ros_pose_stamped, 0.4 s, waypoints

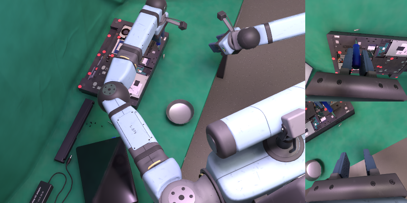R 598 -127 919, 61 29 -74, 43 -91 0, 36. L 755 46 879, 0 0 -100, -63 78 0, 19. Camera -217 434 2236, 46 -16 -87, -41 -91 -4
right_pose: {position: {x: 0.5975, y: -0.1273, z: 0.9192}, orientation: {x: -0.911, y: -0.203, z: -0.350, w: 0.079}}
right_gripper: {position: 0.0359}
left_pose: {position: {x: 0.7550, y: 0.0456, z: 0.8792}, orientation: {x: -0.335, y: 0.942, z: -0.002, w: 0.000}}
left_gripper: {position: 0.0187}

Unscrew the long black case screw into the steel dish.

right_pose: {position: {x: 0.5974, y: -0.1272, z: 0.9192}, orientation: {x: -0.911, y: -0.203, z: -0.350, w: 0.079}}
left_pose: {position: {x: 0.7549, y: 0.0455, z: 0.8720}, orientation: {x: -0.233, y: 0.972, z: -0.001, w: 0.000}}
left_gripper: {position: 0.0005}
